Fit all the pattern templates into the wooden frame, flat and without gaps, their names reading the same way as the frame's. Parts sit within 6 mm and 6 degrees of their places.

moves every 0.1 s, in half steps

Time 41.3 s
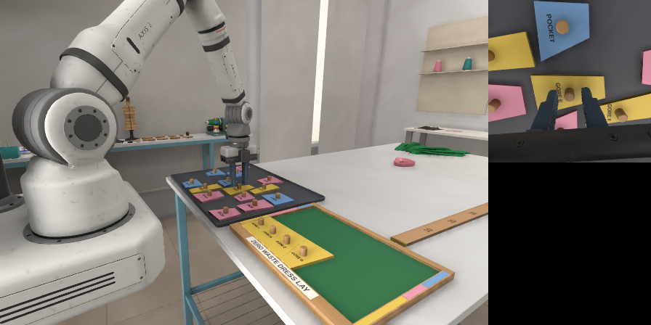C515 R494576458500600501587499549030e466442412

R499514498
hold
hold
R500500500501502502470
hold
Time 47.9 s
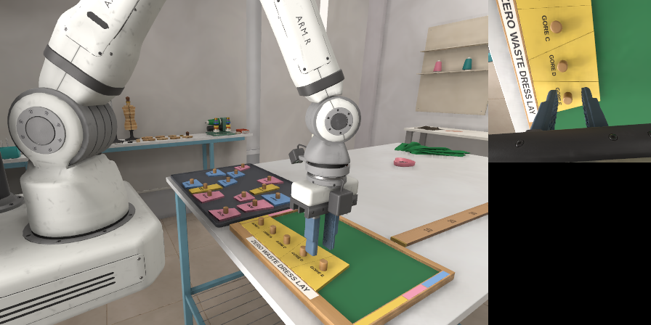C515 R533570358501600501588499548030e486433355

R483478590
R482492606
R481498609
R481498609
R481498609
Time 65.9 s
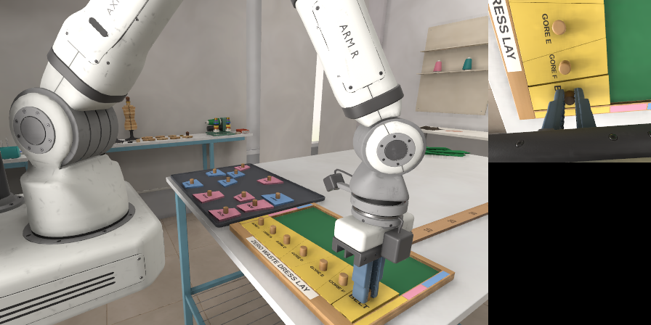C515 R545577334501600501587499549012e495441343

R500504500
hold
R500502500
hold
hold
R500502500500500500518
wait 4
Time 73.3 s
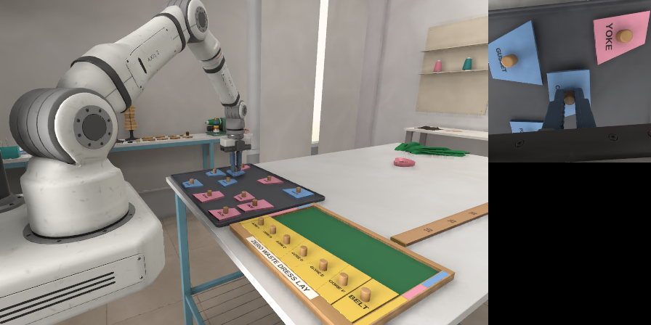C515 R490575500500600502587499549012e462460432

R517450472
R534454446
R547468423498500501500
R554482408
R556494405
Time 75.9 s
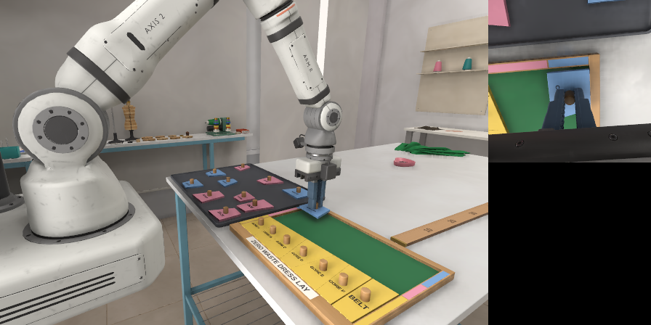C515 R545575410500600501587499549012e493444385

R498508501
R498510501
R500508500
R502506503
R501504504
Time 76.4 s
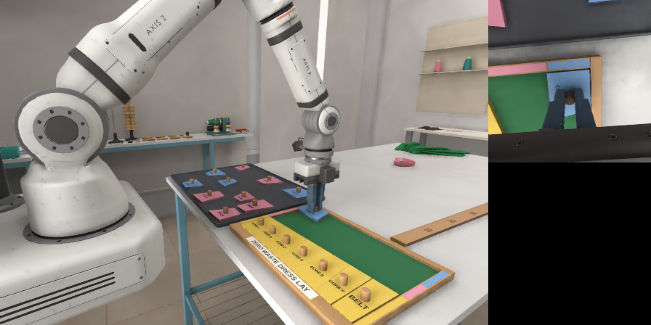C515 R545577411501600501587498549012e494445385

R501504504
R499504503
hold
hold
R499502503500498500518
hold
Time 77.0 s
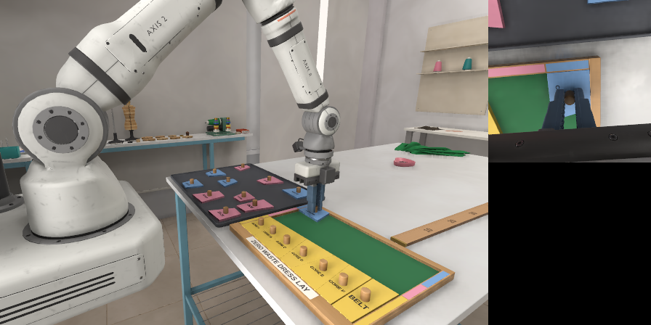C515 R545577411501600501587498549012e494445386

R499502503502500499500
hold
hold
hold
R500492500
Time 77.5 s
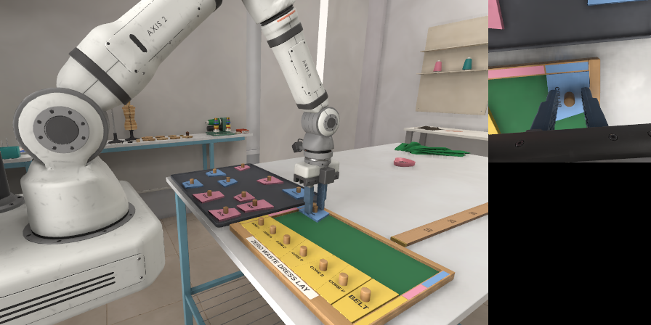C515 R545577411502600502587498549030e494445386

R497482499
R489468505
R477458516
R452464532
R429476545
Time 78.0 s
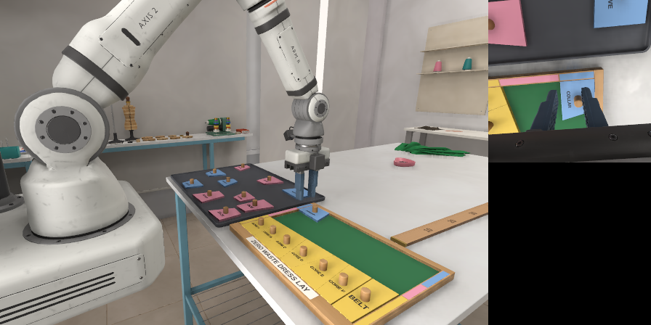C515 R537569416502600502587497549030e487440386

R416488554499500503500
R412494556
R414498558
R414500558
R412500556
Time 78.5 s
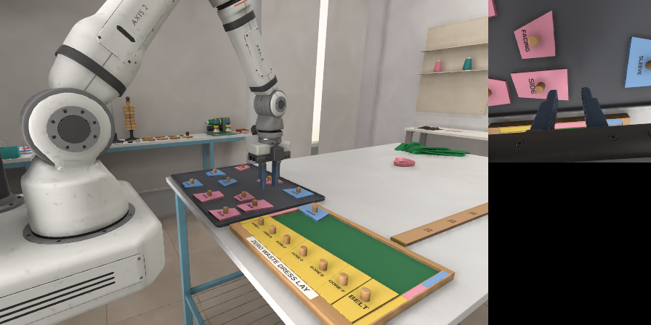C515 R514568432501600501587498549030e475435393

R412500556
R412500556
R411500557
R411498557
R412498556
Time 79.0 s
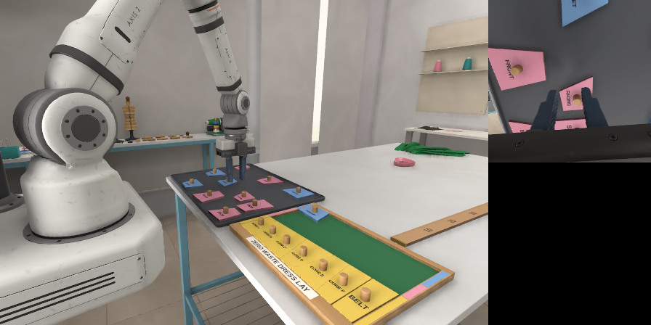C515 R490568447501600502587498549030e462433402

R412500556
R414500558
R414500558
R412500556
R414502555
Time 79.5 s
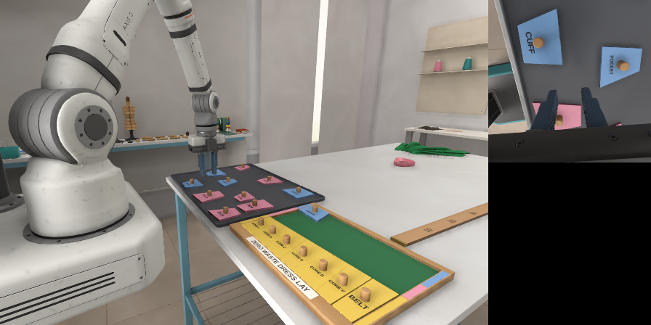C515 R466568462501600502587498549030e450434410

R419506552499500503500
R433512544
R450520533
R472522519
R488518508
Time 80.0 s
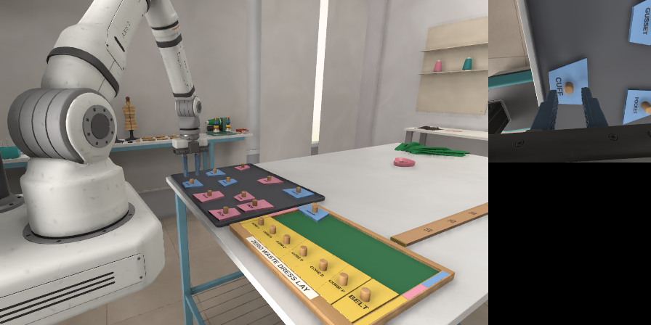C515 R452573471500600501587500549030e442438417

R497510502
hold
hold
hold
R502510499
R502522499
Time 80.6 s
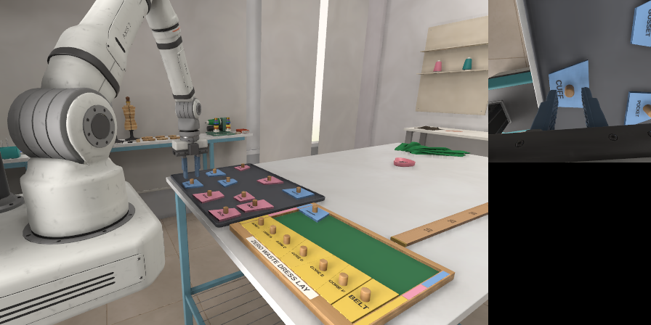C515 R452574471500600502587500549030e442440419

R500526500
R500522500502502499500
R500512500
hold
hold
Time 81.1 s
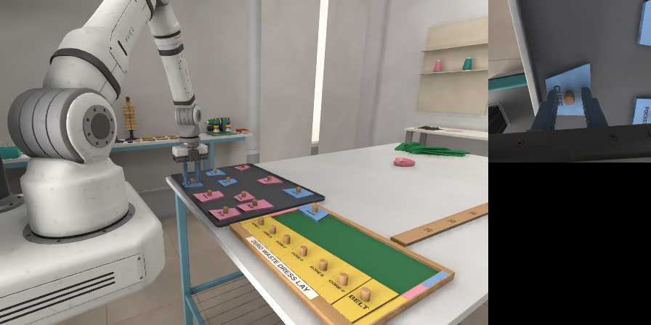C515 R452579471500600502588499548030e443442422

R500500500500500500470
hold
hold
hold
hold
hold
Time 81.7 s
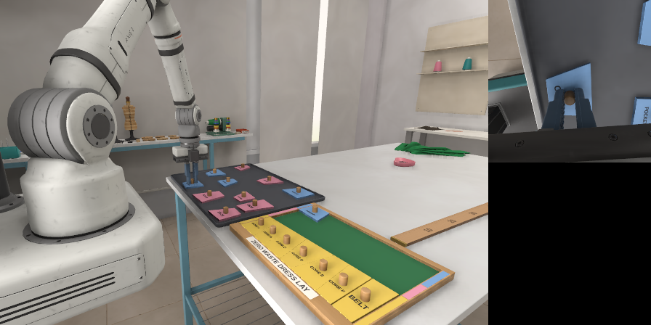C515 R452579471500600502588499548012e443442422

hold
hold
R500488500
R502478499
R509462492
R522450483
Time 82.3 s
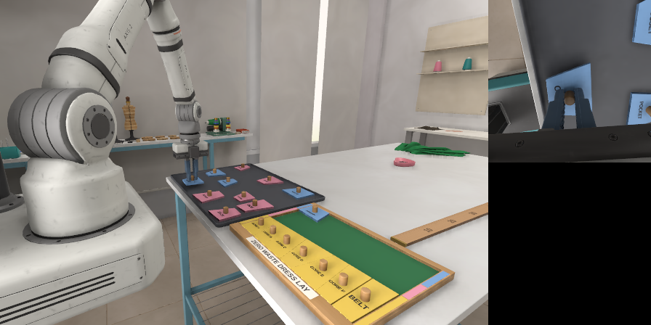C515 R453575471500600502588499548012e443439418

R546452464
R568464447
R581480438
R586494435
R585500433
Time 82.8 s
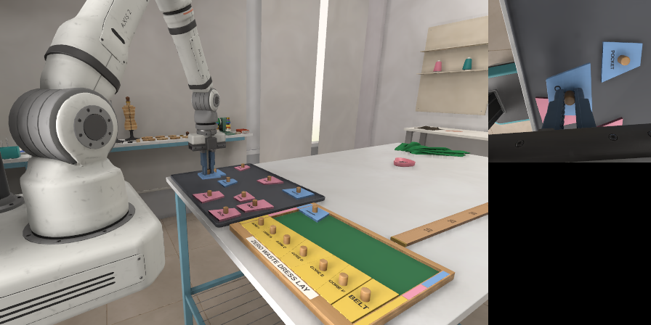C515 R471567457500600502588499548012e451433407

R586500435
R588500434
R588500434
R587500432
R585500433
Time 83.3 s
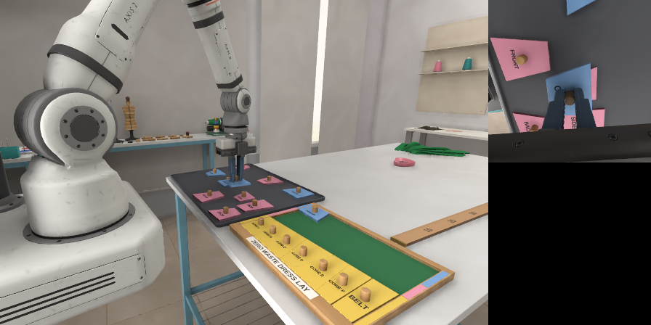C515 R495567439500600502588499548012e463431397

R586500435
R589500436
R588500434
R588500434
R588500434
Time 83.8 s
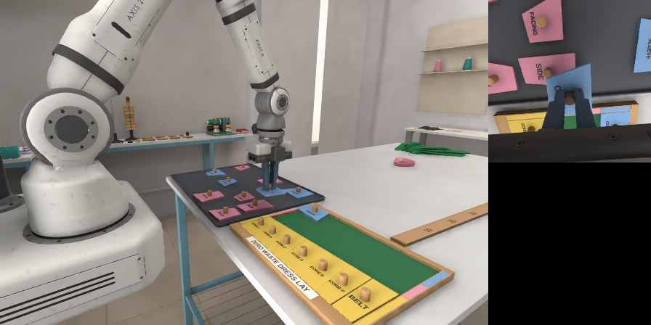C515 R518567421500600502588499548012e475433388

R588500434
R586500435
R586500435
R586504435
R581510438
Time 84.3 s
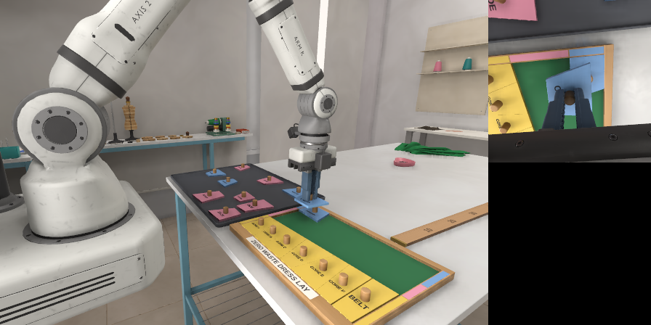C515 R542567404500600502588499548012e487438379

R564522452
R545532467
R522532483
R506524494
R500512500
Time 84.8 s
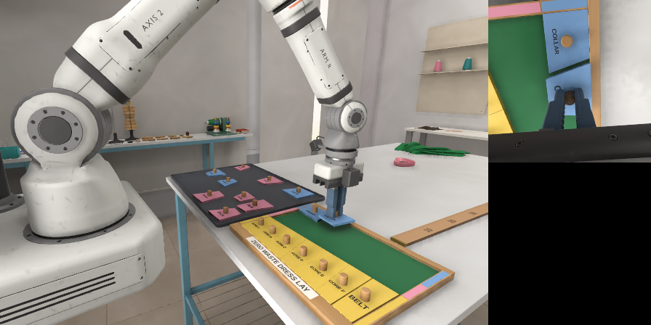C515 R553574396500600501588499548012e496444376

hold
hold
hold
hold
R498504501
R498508501
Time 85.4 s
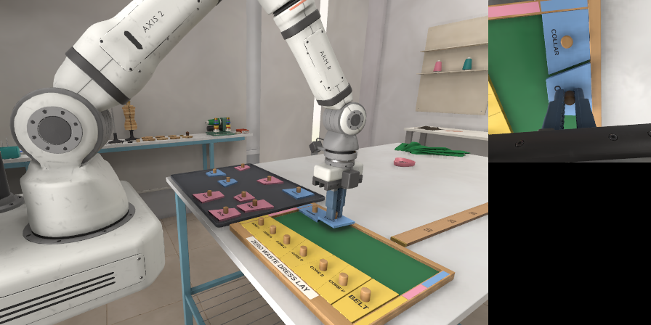C515 R553575396501600501588499548012e497445377

R500510500
R500510500
R502508503
R502504506
R501504504
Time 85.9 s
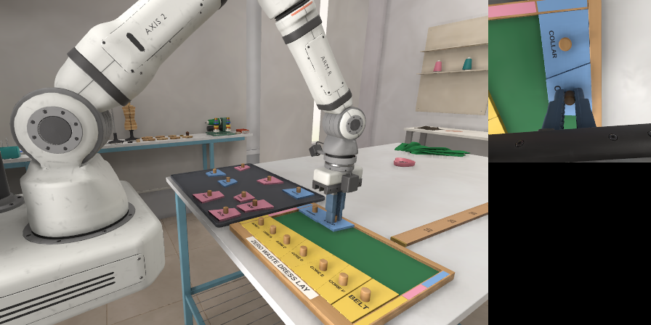C515 R553577396501600501588499548012e498446377

hold
R501504502
hold
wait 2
R501500502500500500518
hold
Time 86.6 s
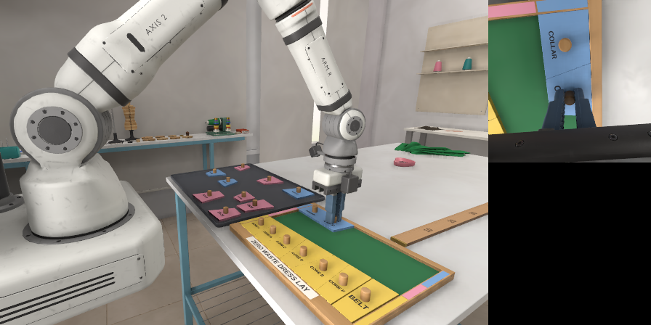C515 R553577396500600501588499548012e498447377

hold
hold
R497500499
hold
hold
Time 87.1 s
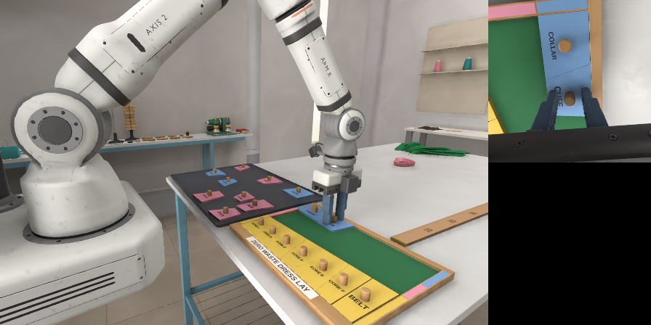C515 R553578397500600501588499548030e498447378

hold
R502490499
R498480501
R489466512
R477458527
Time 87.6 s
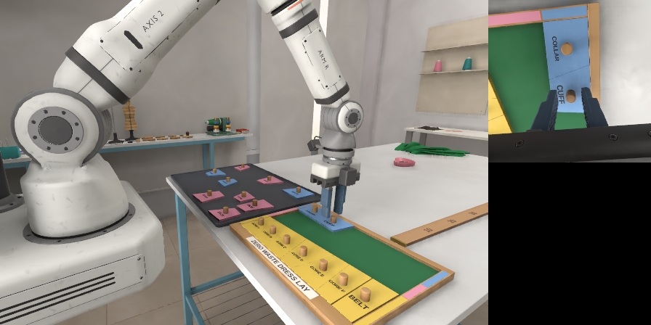C515 R551572399500600501588499548030e496444377

R458464549
R442478568
R432490579
R429496581
R427500582
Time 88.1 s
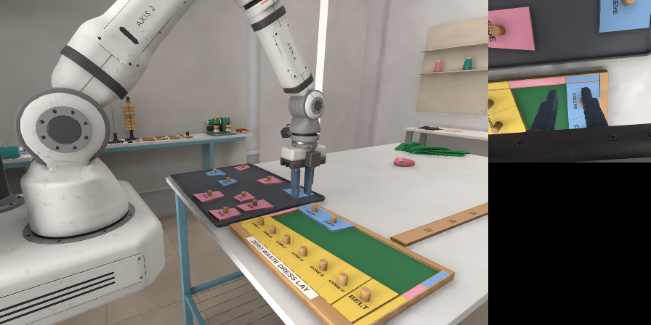C515 R535568418501600501588499548030e485438386

R427500582
R429500584
R427500582
R429500581
R429498581
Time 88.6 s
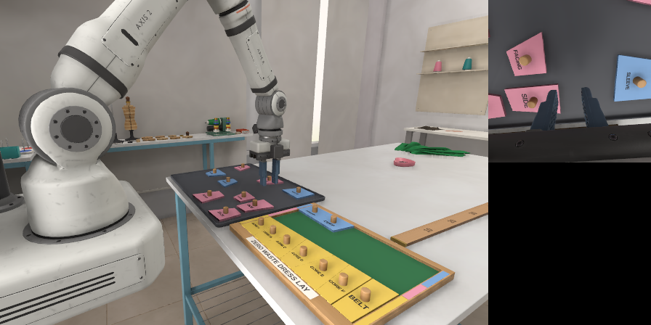C515 R515568440501600501588499548030e475437398

R430500583
R429500584
R427500582
R429500581
R431500580501498502500
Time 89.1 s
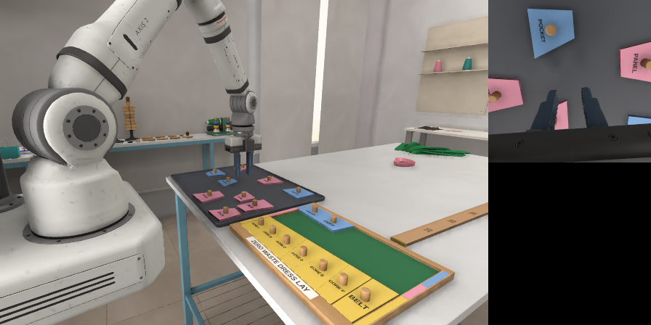C515 R496568462500600501588499548030e465439409

R434504578
R443512567
R457518551500500500500
R474520529
R489518512
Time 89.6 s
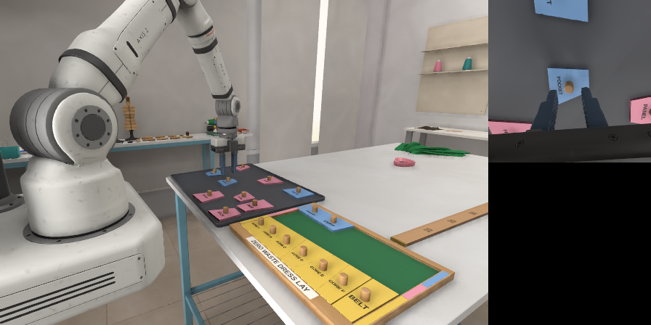C515 R484572476500600501587499549030e459444419

R497512502
hold
R500500500
hold
R500500500
R500510500
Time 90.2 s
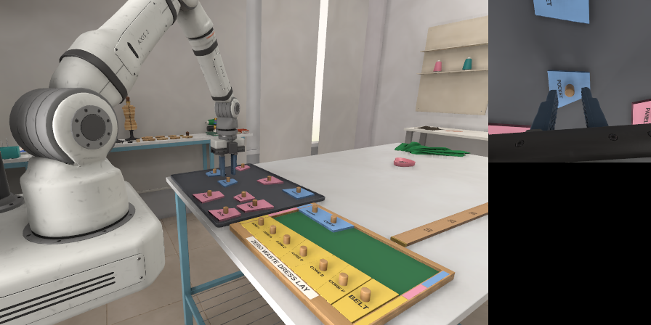C515 R484573476500600501587499549030e459445420

R500520500
R500526500
R500522500
R500512500
R500504500
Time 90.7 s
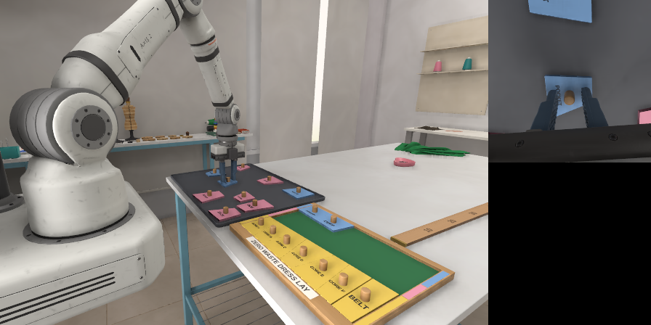C515 R484579476500600501587499549030e460448422

hold
R500500500502500499470
hold
hold
hold
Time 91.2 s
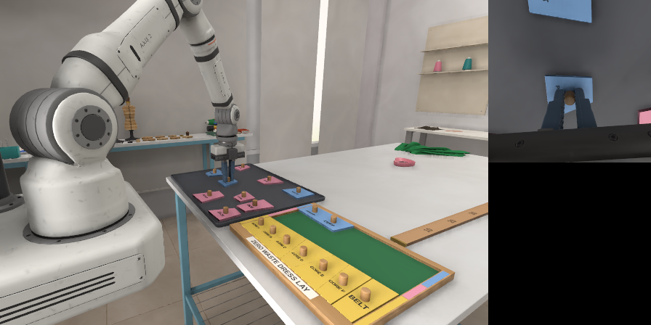C515 R484579476500600502587499549013e460448422

hold
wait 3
R500490500
R501480497
R506464491
R515452483
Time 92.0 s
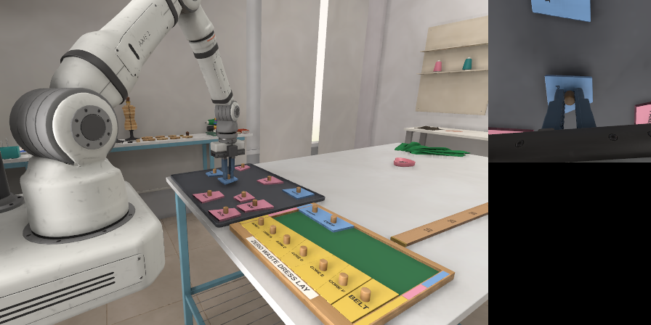C515 R484576476500600502587499549012e459446420

R533452459
R550462438
R563478424
R564492419
R565500418
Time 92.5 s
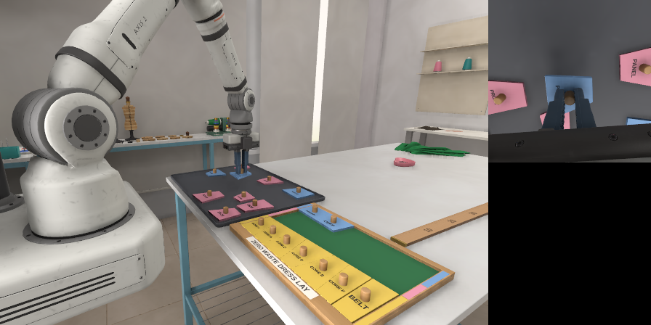C515 R498567459500600502587499549012e465438408

R567500417
R567500417
R565500418
R565498418
R565500418
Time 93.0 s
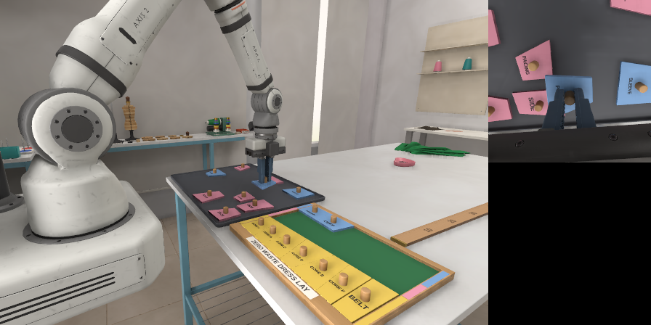C515 R516567437500600502587499549012e474436396

R565500418
R565500418
R565500418
R565500418
R565500418
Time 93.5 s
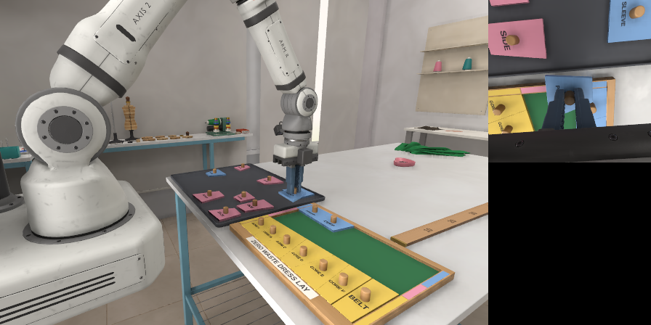C515 R534567415500600502587499549012e483436385

R565498418
R566500419
R566502419
R565504421
R560508424
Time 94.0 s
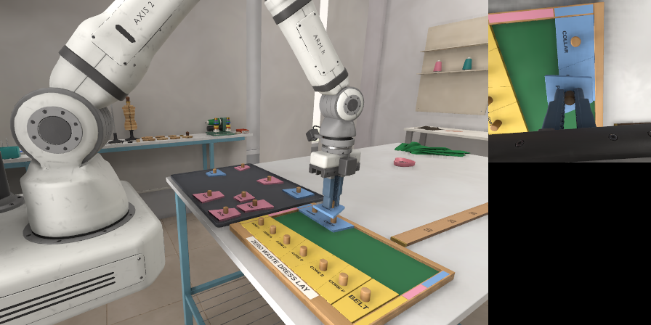C515 R552567393500600502587499549012e492440374

R547522440
R533532459
R516532480
R504522495
R500510500
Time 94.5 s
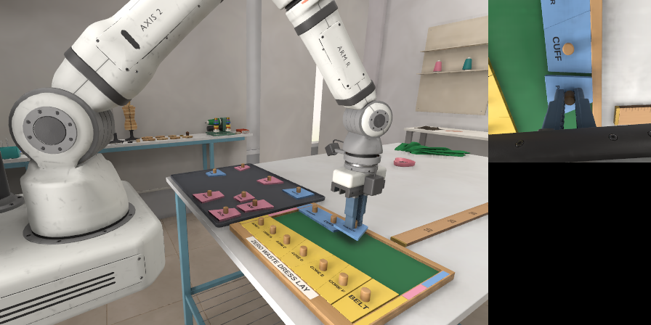C515 R559574383501600501587499549012e500446369

hold
hold
hold
R500506500499498498500
R500510500
R500512500
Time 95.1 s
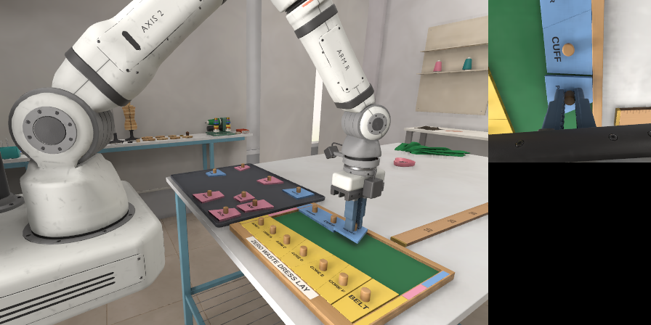C515 R559575383501600501587498550012e500446370

R500510500
R501506502
R502504503
R502504503
R501504502
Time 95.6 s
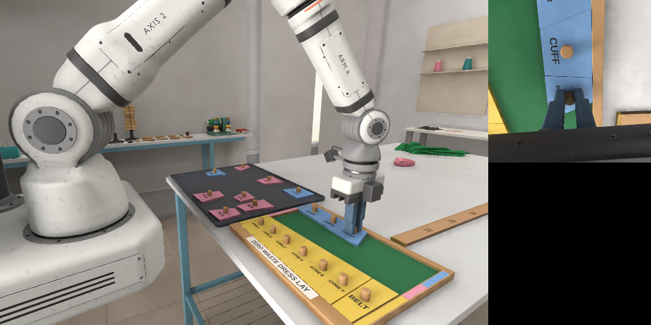C515 R560577384501600501587498549012e501448370

R501502502502500499500
hold
hold
R501502502500500500518
hold
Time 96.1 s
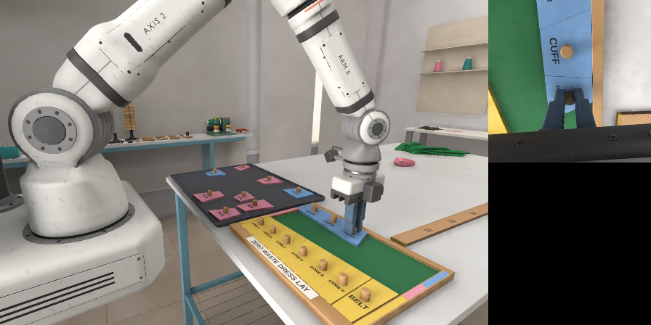C515 R560577384501600501587498549014e501448370

hold
hold
hold
hold
R500490500
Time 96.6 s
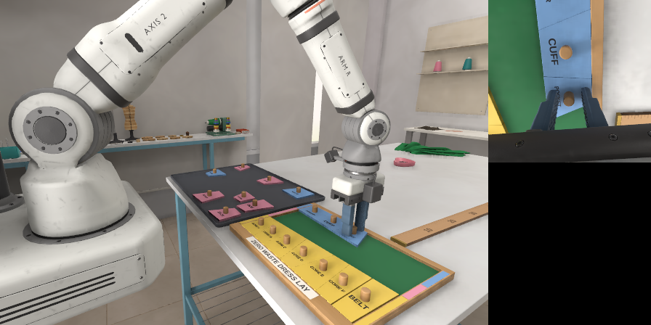C515 R560578384501600501587498549030e502448370

R498480501
R491466511
R479458526
R461464550
R447478572
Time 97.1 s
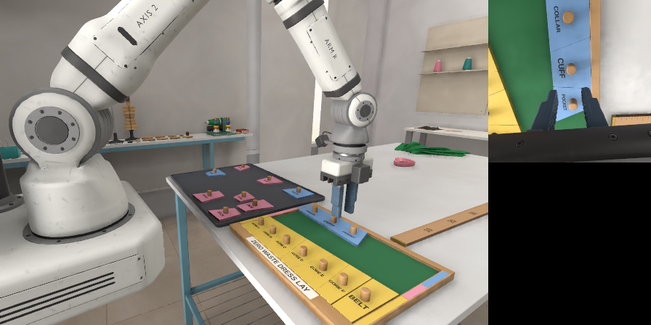C515 R554569392501600501587498549030e495442372

R437490583
R436496584
R436498584
R435500587
R435500587
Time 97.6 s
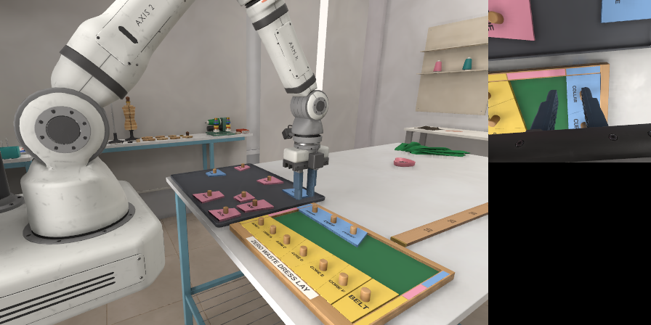C515 R536568415502600501587498549030e486438384

R435498587
R434500585
R434500585
R434500585
R435500587501502502500
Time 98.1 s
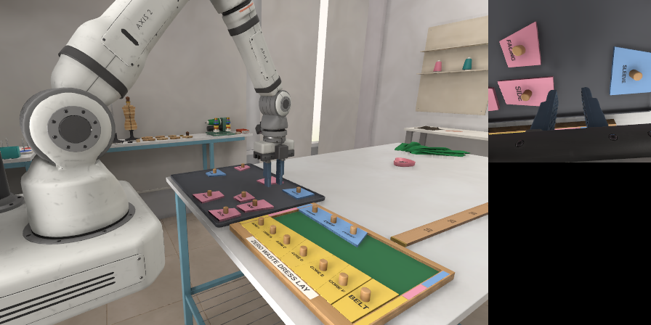C515 R520568436502600501587498549030e476437396

R435500587
R435500587
R434498585
R434498585
R437500585
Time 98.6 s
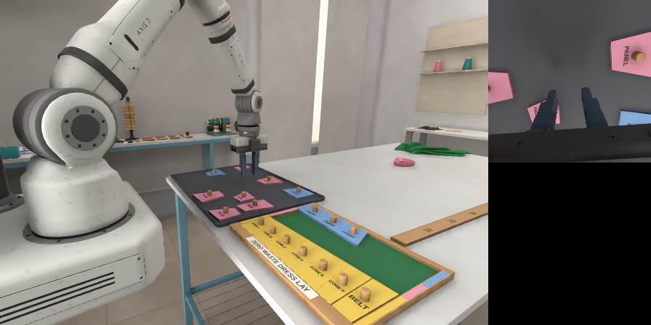C515 R501568461501600501587498549030e467440408

R437502585
R435500587
R434500585
R435500587501500502500
R436500584
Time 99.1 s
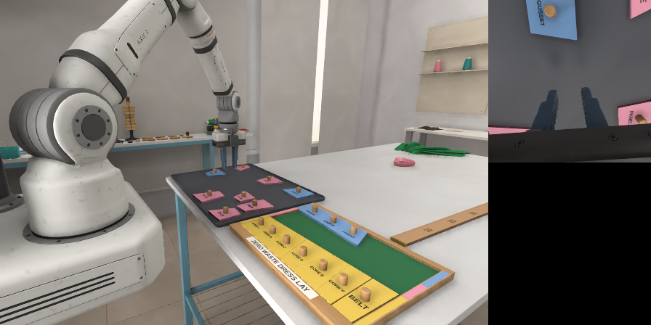C515 R483568484500600502587499549030e458446420

R436500584
R439504582
R449512568
R462518552
R477520530
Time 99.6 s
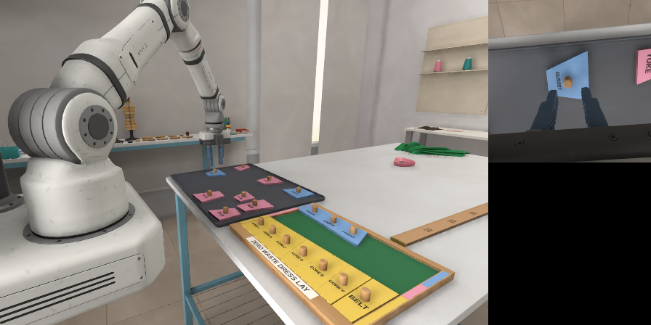C515 R469571502500600502587499549030e451454431

R489518512
R498510504
hold
R500500500
hold
R500500500
